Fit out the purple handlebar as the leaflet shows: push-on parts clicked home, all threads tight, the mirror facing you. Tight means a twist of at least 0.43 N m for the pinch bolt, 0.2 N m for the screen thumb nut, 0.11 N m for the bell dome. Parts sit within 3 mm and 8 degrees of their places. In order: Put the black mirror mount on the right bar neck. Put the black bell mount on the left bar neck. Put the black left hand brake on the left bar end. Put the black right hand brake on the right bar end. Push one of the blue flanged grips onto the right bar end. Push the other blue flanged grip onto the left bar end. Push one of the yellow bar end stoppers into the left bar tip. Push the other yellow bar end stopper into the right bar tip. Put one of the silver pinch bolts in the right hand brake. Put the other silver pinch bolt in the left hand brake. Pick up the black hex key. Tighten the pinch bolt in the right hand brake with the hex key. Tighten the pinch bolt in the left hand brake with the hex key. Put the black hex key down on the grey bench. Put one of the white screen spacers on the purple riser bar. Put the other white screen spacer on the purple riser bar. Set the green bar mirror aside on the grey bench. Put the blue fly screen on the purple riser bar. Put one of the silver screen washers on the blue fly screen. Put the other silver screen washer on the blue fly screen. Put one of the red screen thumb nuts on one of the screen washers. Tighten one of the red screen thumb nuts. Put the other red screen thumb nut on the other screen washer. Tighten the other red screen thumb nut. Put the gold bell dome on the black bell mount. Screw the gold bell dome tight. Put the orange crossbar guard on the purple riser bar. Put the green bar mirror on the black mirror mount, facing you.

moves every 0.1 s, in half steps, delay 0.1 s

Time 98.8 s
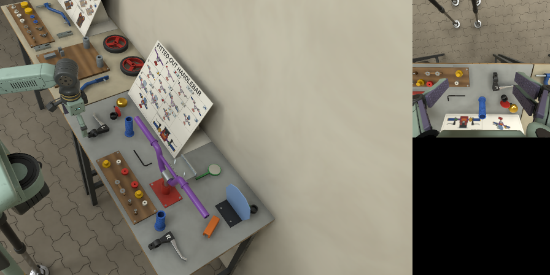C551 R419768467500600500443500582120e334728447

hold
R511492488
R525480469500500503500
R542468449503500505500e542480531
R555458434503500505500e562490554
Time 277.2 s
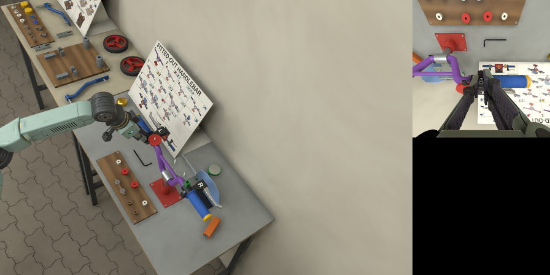C551 R479759452542587528443501582010e373738409

R500500500
R498496499
R492484493
R487474491
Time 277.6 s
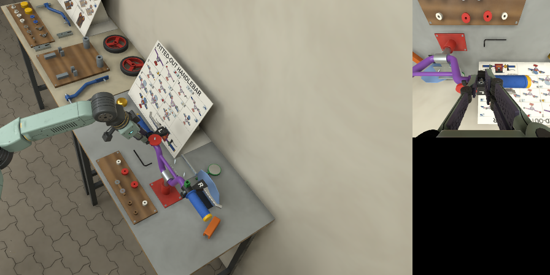C551 R479759452541587528443501582015e373738409

R490478494
hold
hold
hold
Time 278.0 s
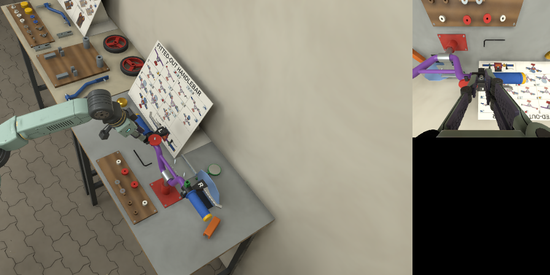C551 R477755450542587528443501582015e372736408

R476514497494486498495
R453530496487470494500
R443548498480456490500
R449564500475446486500
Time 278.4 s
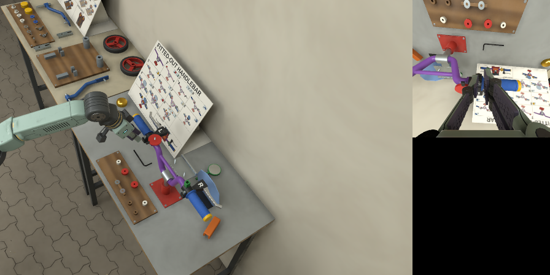C551 R472758450540587528435505576010e367738408

R469578505472438486500
R489586509468434485500
R508588515468432485500e509548511
R517584520469432484500e519544512
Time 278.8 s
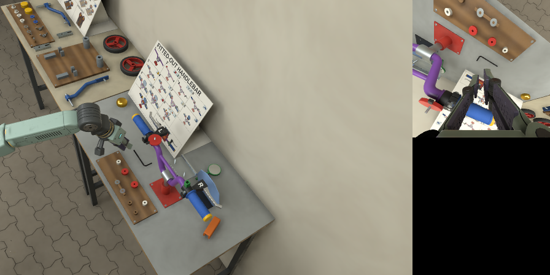C551 R465774451537589528411526537010e360745408

R526580528469430484500e532536512
R531574538469430484500e546536514
R538570544471436485500
R541564547475444489500
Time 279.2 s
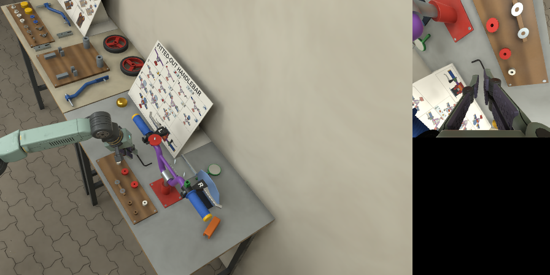C551 R470791457534591525410539482010e367754410

R535550536483458493500
R524540524491474495500
R512524513497488497500
R508514507
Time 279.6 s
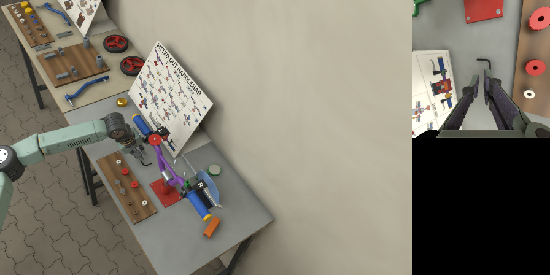C551 R478803464532592523423539450010e377760412

hold
hold
hold
hold
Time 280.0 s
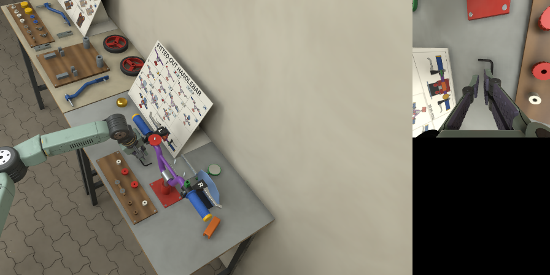C551 R478805465532592523424539448010e378760412

hold
R505514504497498500500
R509526508495498503500
R511528509
R508518507499498502500
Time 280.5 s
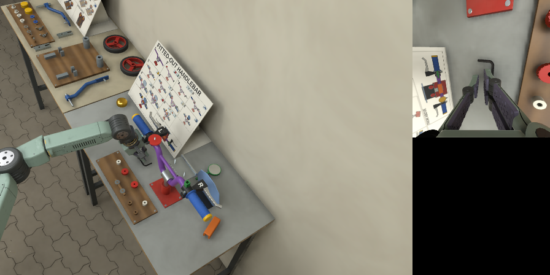C551 R480808466531593521424537447010e380761412

R505510504
R501506498499500502500
R494502495498500506500
R488502492495500509500
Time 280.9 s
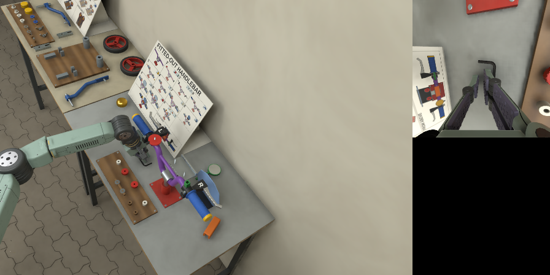C551 R480810467529593520424536446009e383762412

R487502491495500509500
R487502491493500508500
R487502491492500509500
R485502490494500510500
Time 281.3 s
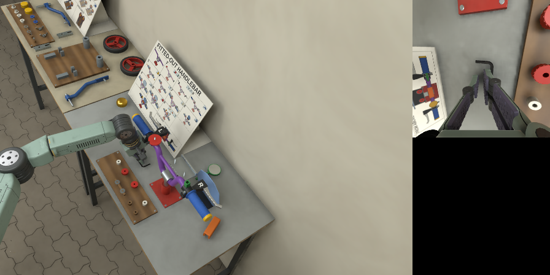C551 R478810465524596516422529444009e384761412

R485502490494500510500
R485502490492500509500
R487502491492500509500
R488502492495500509500
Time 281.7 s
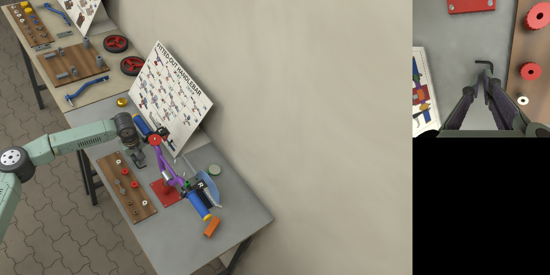C551 R474811463517598511420520443009e385759412

R492500493496500507500
hold
R502496501
R505492504
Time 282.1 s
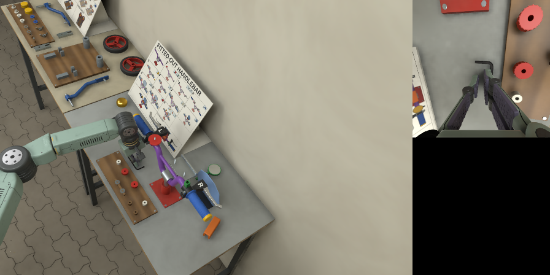C551 R473811462513599509419516443010e387758412

R502484501
R498478499
R497484497
hold
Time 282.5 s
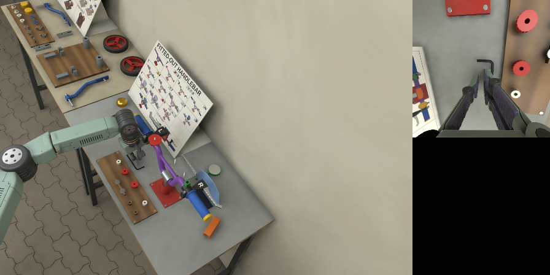C551 R473807462513599509419516443010e387757412

hold
hold
R482490490500500506500
R468482479501500511500
R475486483498500509500
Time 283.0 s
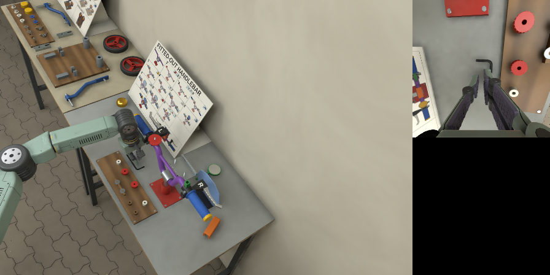C551 R472806461511599509419514443010e386756412

R491496492494500500500
R501504498494500498500
hold
hold
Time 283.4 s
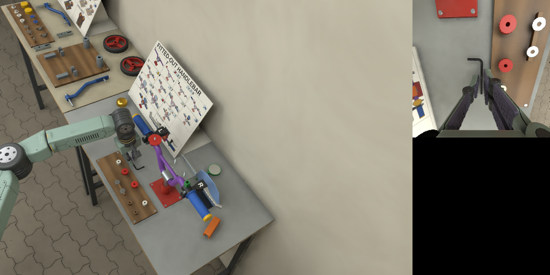C551 R469805459509599507419511443010e384755412

hold
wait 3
R502514501496500505500
R503528503492502509500
R503532503492502509500
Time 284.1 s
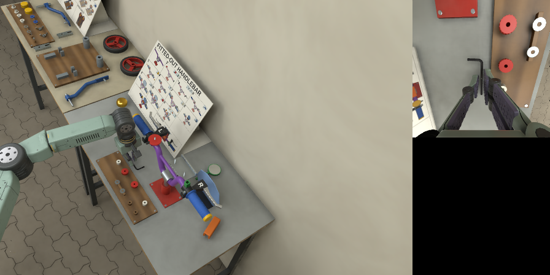C551 R469806459508600506419510442010e385755412

R502522501496500507500
R502512501
R500506500
R498502499497500503500
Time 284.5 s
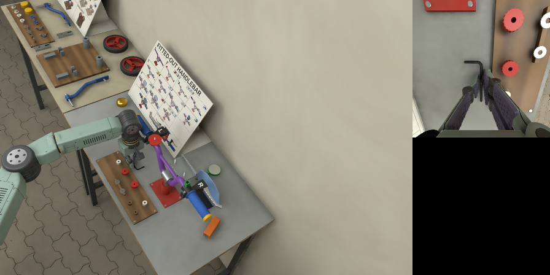C551 R469811459503600502418503443010e390757412

R495502496496500505500
R497506497
R498510499499500502500
hold
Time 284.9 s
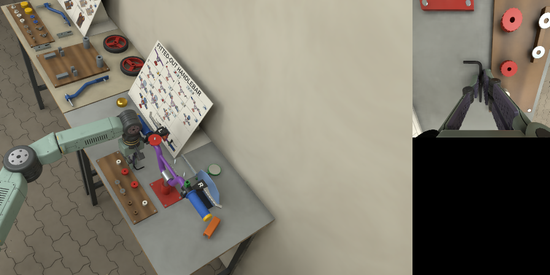C551 R469811459501600500418501443009e391757412

hold
R500510500499500502495
R500510500500500500495
R498510499500500500495
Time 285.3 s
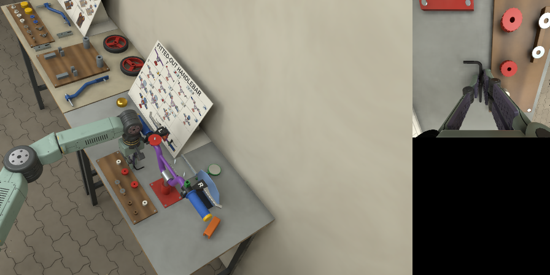C551 R469811459500600500418500443009e392757412

R498510499500500500494
hold
hold
hold
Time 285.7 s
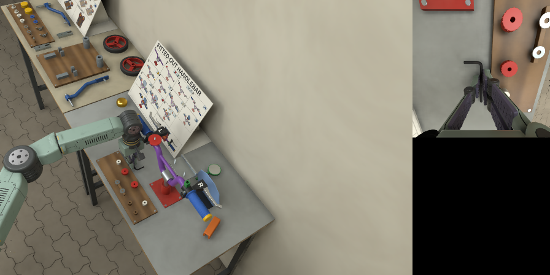C551 R469811459500600500418500443005e392757412

hold
R498502499
R498494499
R499486502
R498474499498498499500
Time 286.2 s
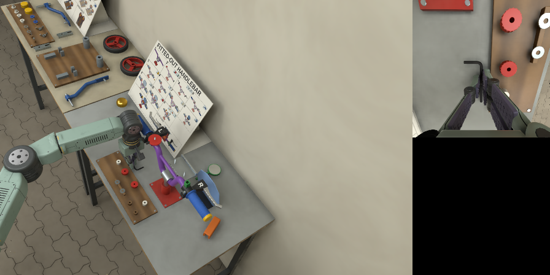C551 R469811459500600500418500443005e392756412

R488462487498494496500
R478450473499484492500
R487436457499468480500
R505424443495452469500e426498499
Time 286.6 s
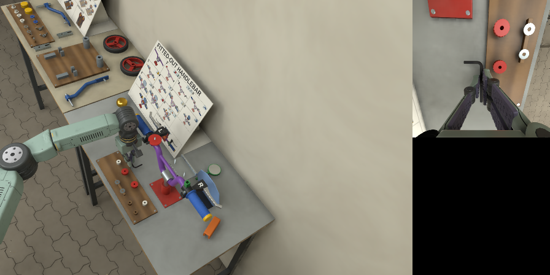C551 R467805457502600500420502440005e386753412

R516422439491442462500e429504496
R520422441483438459500
R523426443479438457500
R526430446475440456500
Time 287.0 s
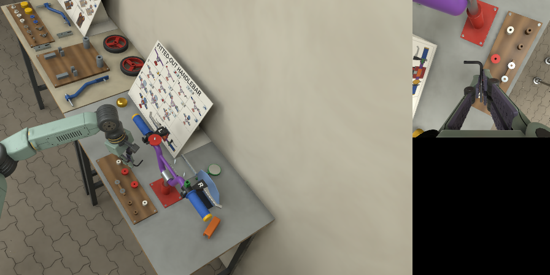C551 R469787444528596501454515412005e370753411

R532434446469442457500
R533436447465442455500
R538440448459444456500
R541442448456448456500
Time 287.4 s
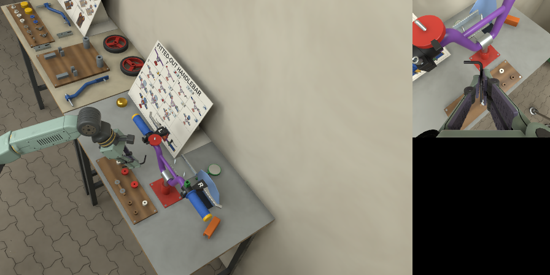C551 R475773432556583501499502400005e360757409

R543444448453454456500
R545446449449456455500
R548446449443460455500e497550497
R552450450442464457500
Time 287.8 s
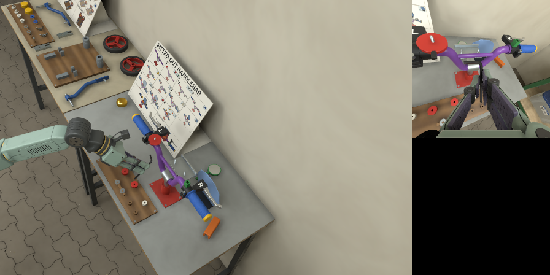C551 R483762423576565501527470408005e355764408

R556450448438470459500
R559452448438474459500
R563454449435478459500
R571458450437484460500
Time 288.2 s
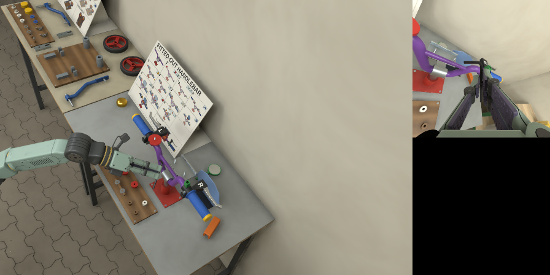C551 R496750410594535500529422444005e359772408

R578466451438488461500e581574499
R581474454441492464500
R563496470459496474500
R539514486476498484500
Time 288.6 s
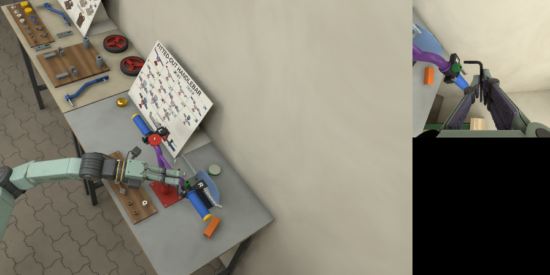C551 R512742400600508499507401488005e375786408

R520516496488498492500
R511512496493498496500
R506506500
hold
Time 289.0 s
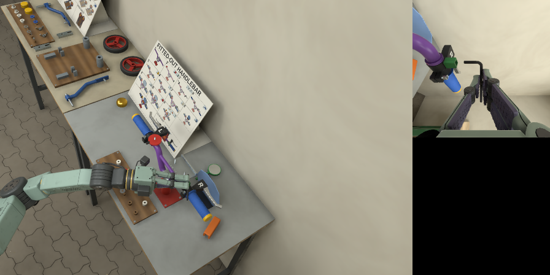C551 R517745398600500500500400500005e381796405

hold
hold
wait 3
R498506499500502500500
R498512499
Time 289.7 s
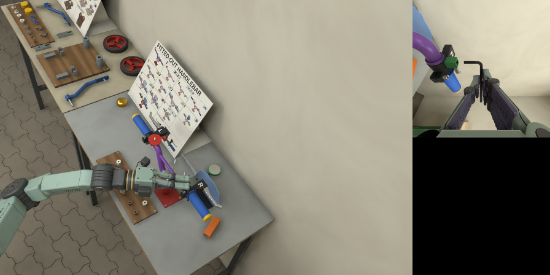C551 R518745398600500500500400500005e382796405

R500512500
R500508500
R500506500
R500504500
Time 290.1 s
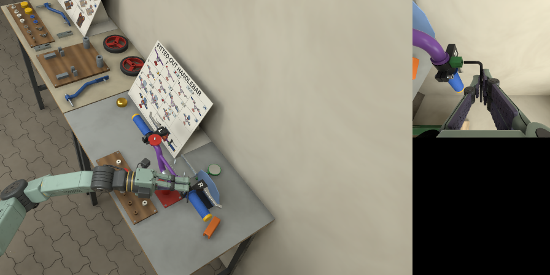C551 R517747398600500499500400500005e381798405

R500506500e493496502
R500510500e494498500
R500514500e494504498
R500516500e497510495
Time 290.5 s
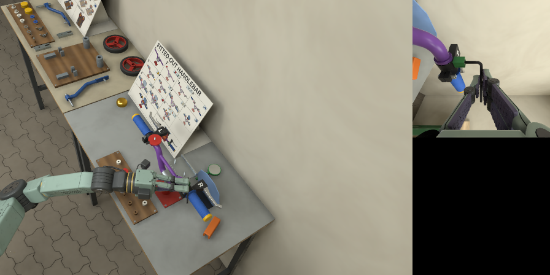C551 R517749398600500499500400500005e380798404

R500514500e498510496
R500512500e498508496
R500510500e497506497
R500506500e498504499
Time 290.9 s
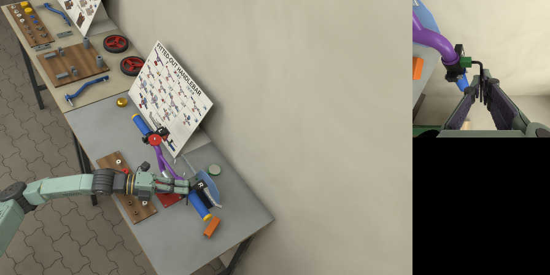C551 R517752398600500499500400500005e379800404

R500504500e498504499
hold
hold
hold
R500500500502500501518
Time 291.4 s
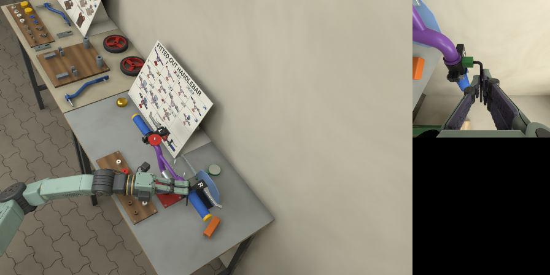C551 R517753398600500499500400500005e379800403

hold
hold
hold
hold
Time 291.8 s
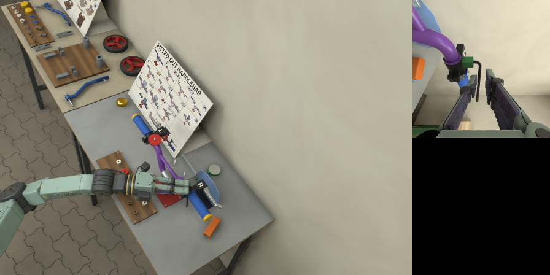C551 R517753398600500499500400499021e379800403

hold
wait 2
R489496501504496517500
R477494501509494535500
R485488502512492550500
